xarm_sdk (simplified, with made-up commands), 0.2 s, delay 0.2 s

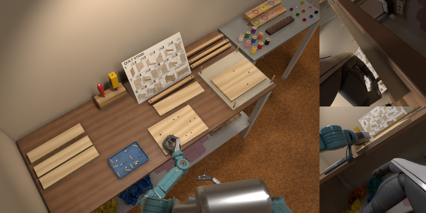R 306 51 768, -40 88 -26, 91 41 0, 96, tips 15 -12 123, 21 104 125, 4 107 125. L 527 299 860, 40 89 -21, -90 42 6, 0, tips 18 -37 106, 19 -54 108, 7 -45 63. Base. Camera -153 168 2397, 50 11 -86, 18 -98 -2
right.set_servo_cartesian([305.9, 51.2, 768.1, 179.9, -75.0, 114.3])
right.set_gripper_position(850)
right.move_thumb(15.1, -12.4, 122.9)
right.move_index(21.2, 103.9, 124.8)
right.move_middle(4.5, 106.7, 125.1)
left.set_servo_cartesian([526.8, 299.1, 860.4, 165.1, 77.3, -129.5])
left.set_gripper_position(0)
left.move_thumb(18.3, -37.3, 106.2)
left.move_index(18.8, -53.5, 108.1)
left.move_middle(6.6, -44.6, 63.2)
base.move(0.0, 0.0, 0.0)

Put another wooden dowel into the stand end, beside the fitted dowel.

right.set_servo_cartesian([305.9, 51.1, 768.0, 179.9, -75.0, 114.3])
right.set_gripper_position(847)
right.move_thumb(15.3, -11.8, 123.0)
right.move_index(21.2, 105.7, 124.2)
right.move_middle(4.5, 106.6, 125.0)
left.set_servo_cartesian([527.0, 298.2, 856.1, 165.3, 77.2, -129.4])
left.move_thumb(19.8, -46.7, 101.8)
left.move_index(21.8, -41.5, 99.1)
left.move_middle(6.5, -44.4, 63.3)
base.move(0.1, -0.1, 0.0)
